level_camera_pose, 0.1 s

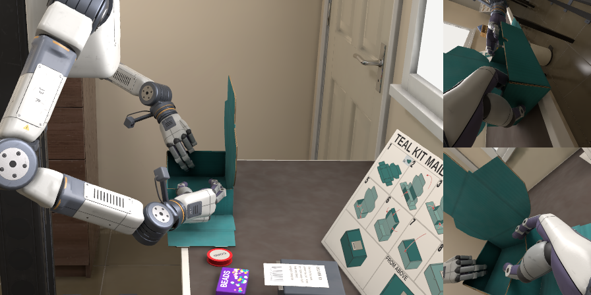R -35 643 1455, -9 8 99, 100 0 9, 51, tips 16 17 124, 24 81 125, 12 85 125, -10 42 59, -21 41 53. L -68 683 1689, 53 84 -8, -7 15 99, 7, tips 15 -38 123, 23 -59 124, 6 -59 125, -10 -43 56, -22 -42 50. Base. Camera 720, 1 35 94, 100 -3 0
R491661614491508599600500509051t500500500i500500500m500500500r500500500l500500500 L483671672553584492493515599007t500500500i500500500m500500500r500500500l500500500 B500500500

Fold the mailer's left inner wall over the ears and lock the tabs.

R491663613491508599600503509047t499500500i499499500m495495500l501500501 L483671672553584491493515599005t500499500i500498501m500503499r500501502l501501501
